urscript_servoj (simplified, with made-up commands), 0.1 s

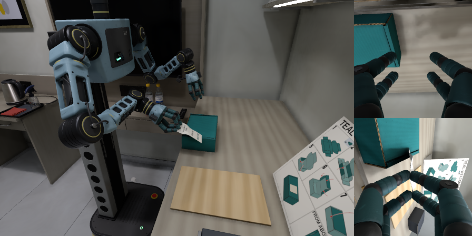R joints 23 39 -88 128 143 91 -90, 381 -89 981, 88 -3 -47, 47 -2 88, 0, tips 19 -10 129, 19 2 127, -19 4 128, -19 -8 128. L joints 4 27 -15 130 22 -105 -64, 425 215 1011, 34 -2 -94, 5 100 0, 50, tips 19 33 131, 19 -33 131, -19 -33 131, -19 33 131. Torso joints 833. Base. Camera 546 -779 1389, -21 86 -46, 97 23 -2
right: servoj([0.4089, 0.6748, -1.5290, 2.2380, 2.4962, 1.5796, -1.5731])
right: rq_move(255)
right: set_thumb([0.019, -0.010, 0.129])
right: set_index([0.019, 0.002, 0.127])
right: set_middle([-0.019, 0.004, 0.128])
right: set_ring([-0.019, -0.008, 0.128])
left: servoj([0.0679, 0.4636, -0.2547, 2.2688, 0.3830, -1.8321, -1.1141])
left: rq_move(142)
left: set_thumb([0.019, 0.033, 0.131])
left: set_index([0.019, -0.033, 0.131])
left: set_middle([-0.019, -0.033, 0.131])
left: set_ring([-0.019, 0.033, 0.131])
set_torso([0.833])
set_base([0.000, 0.000, 0.0000])

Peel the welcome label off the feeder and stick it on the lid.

right: servoj([0.4194, 0.6866, -1.5618, 2.2308, 2.3811, 1.5580, -1.5512])
right: set_thumb([0.019, -0.006, 0.127])
right: set_index([0.019, -0.005, 0.123])
right: set_middle([-0.019, -0.004, 0.123])
right: set_ring([-0.018, -0.001, 0.125])
left: servoj([0.0671, 0.4639, -0.2555, 2.2702, 0.3819, -1.8328, -1.1134])
left: rq_move(140)
left: set_ring([-0.019, 0.032, 0.131])
set_base([0.000, 0.000, -0.0002])
